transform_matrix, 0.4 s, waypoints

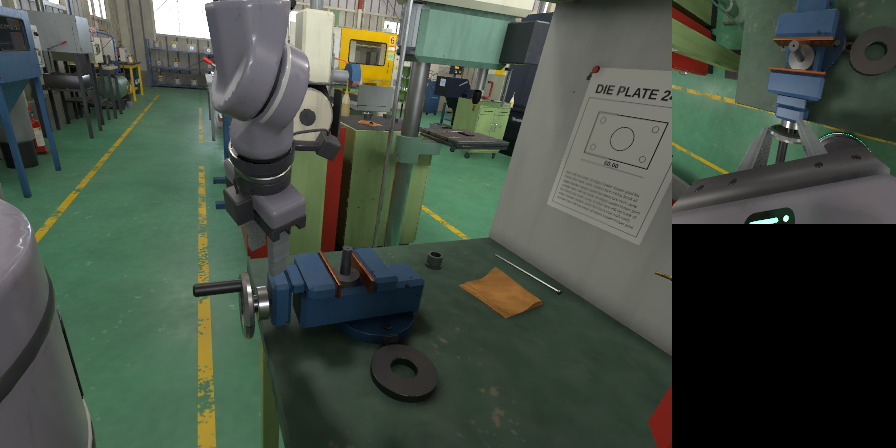R 414 -85 162, 34 20 -92, -33 -89 -32, 44. Camera 38 -355 424, 83 37 -41, 44 -89 9
matrix: 0.882 -0.326 0.339 0.414 -0.408 -0.890 0.205 -0.085 0.235 -0.319 -0.918 0.162; gripper: 0.044

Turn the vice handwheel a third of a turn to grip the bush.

matrix: 0.730 -0.614 0.300 0.365 -0.683 -0.673 0.285 -0.034 0.027 -0.413 -0.910 0.138
